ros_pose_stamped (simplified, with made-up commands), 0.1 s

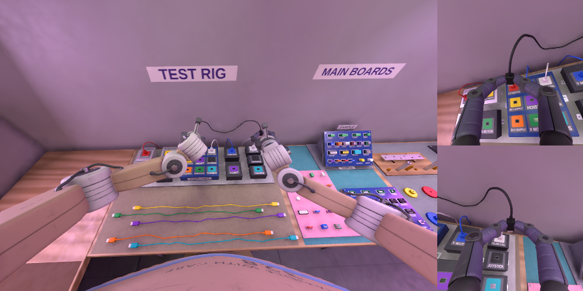R 586 -195 1025, 91 -5 -41, 5 -97 24, 9, tips 0 -12 146, 0 14 147. L 571 118 1025, 80 17 -57, -2 -95 -31, 10, tips 0 13 145, 0 -13 146. Base. Head 0 48. Camera 96 0 1490, 67 0 -75, 0 -100 0
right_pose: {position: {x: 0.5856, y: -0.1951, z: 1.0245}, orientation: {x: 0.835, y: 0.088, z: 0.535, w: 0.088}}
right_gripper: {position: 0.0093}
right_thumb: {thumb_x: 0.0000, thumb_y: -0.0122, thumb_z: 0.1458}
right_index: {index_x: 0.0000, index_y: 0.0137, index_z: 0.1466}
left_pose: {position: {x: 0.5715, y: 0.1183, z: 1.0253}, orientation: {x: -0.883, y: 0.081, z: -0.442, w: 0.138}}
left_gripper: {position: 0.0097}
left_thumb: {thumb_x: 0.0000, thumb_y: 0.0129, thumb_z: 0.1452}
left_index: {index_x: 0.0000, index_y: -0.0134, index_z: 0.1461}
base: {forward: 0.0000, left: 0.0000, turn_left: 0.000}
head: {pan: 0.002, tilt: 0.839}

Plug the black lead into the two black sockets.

right_pose: {position: {x: 0.5710, y: -0.2002, z: 1.0185}, orientation: {x: 0.824, y: 0.038, z: 0.564, w: 0.033}}
right_gripper: {position: 0.0004}
right_thumb: {thumb_x: 0.0000, thumb_y: 0.0128, thumb_z: 0.1318}
right_index: {index_x: 0.0000, index_y: -0.0243, index_z: 0.1226}
left_pose: {position: {x: 0.5605, y: 0.0719, z: 1.0205}, orientation: {x: -0.869, y: 0.021, z: -0.491, w: 0.066}}
left_gripper: {position: 0.0000}
left_thumb: {thumb_x: 0.0000, thumb_y: -0.0046, thumb_z: 0.1372}
left_index: {index_x: 0.0000, index_y: 0.0151, index_z: 0.1302}
base: {forward: 0.0000, left: -0.0001, turn_left: 0.000}
